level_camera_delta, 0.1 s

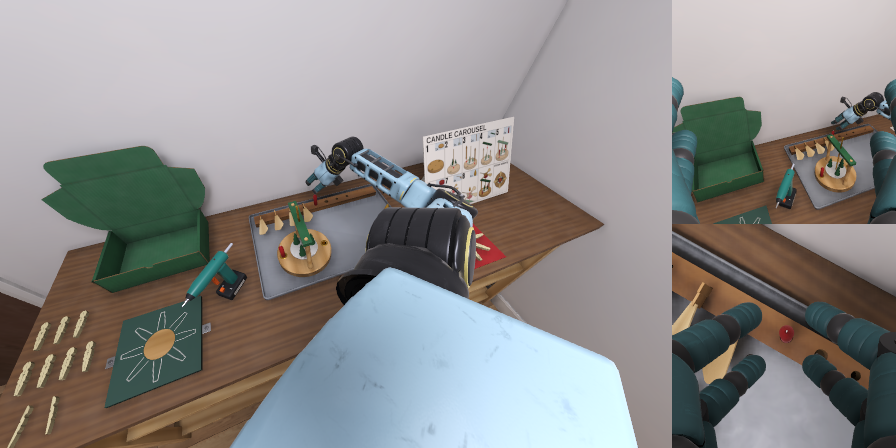R -69 521 637, -46 81 36, 62 0 78, 24, tips 19 -20 131, 19 20 131, -19 20 131, -19 -20 131. L -326 -29 -61, -1 7 100, 100 1 1, 112, tips 19 66 131, 19 -66 131, -19 -66 131, -19 66 131. Base. Head -63 49. Camera 656, 0 76 65, 100 0 0

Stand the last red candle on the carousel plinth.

R503532501501501500501t500501500i500500500m500500500r500500500 L500500500500500500500 B500500500
